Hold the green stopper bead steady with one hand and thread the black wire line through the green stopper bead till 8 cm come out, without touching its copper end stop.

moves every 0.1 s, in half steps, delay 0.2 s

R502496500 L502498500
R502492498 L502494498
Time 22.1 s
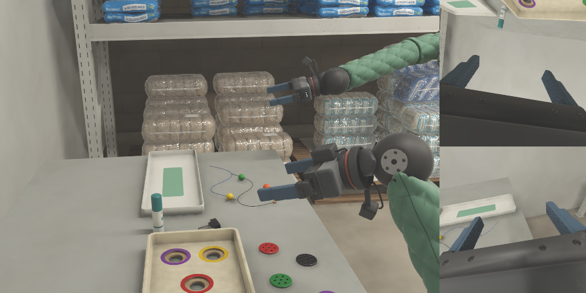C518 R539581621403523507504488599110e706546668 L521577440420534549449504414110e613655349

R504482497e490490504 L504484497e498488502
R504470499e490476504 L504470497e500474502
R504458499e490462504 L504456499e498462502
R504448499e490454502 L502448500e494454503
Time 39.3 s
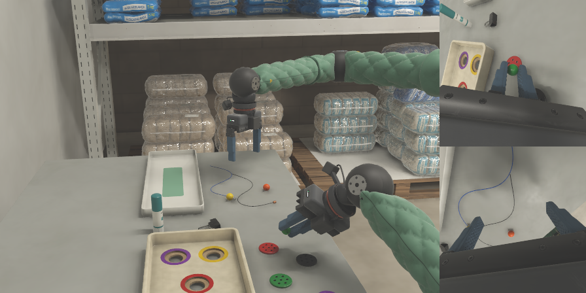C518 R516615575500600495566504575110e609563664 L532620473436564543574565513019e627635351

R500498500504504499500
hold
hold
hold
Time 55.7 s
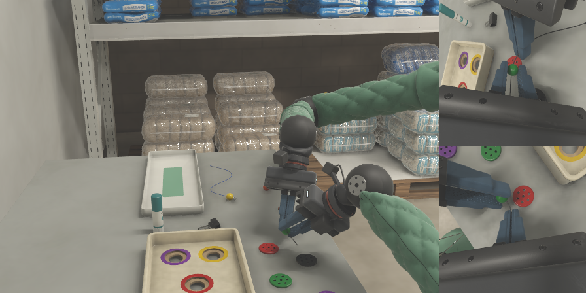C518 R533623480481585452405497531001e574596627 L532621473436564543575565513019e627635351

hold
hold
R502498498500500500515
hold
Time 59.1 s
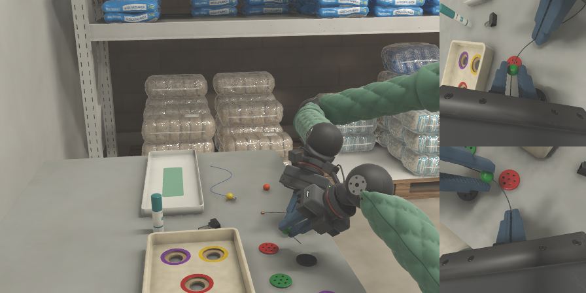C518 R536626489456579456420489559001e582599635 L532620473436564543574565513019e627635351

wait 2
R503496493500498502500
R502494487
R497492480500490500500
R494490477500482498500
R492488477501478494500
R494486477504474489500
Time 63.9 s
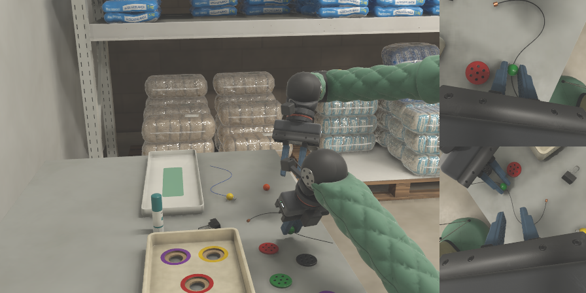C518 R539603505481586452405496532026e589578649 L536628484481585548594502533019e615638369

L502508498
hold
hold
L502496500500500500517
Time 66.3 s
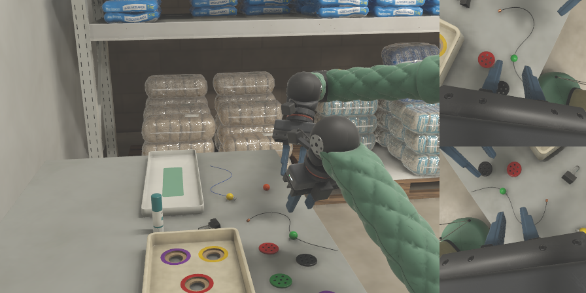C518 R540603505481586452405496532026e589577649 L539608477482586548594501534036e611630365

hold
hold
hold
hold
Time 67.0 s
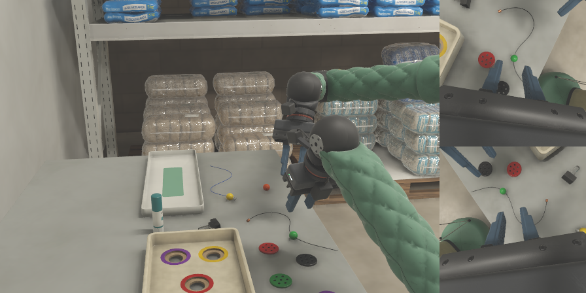C518 R540603505481586452405496532026e589577649 L539608477482586548594501534036e611630365

done
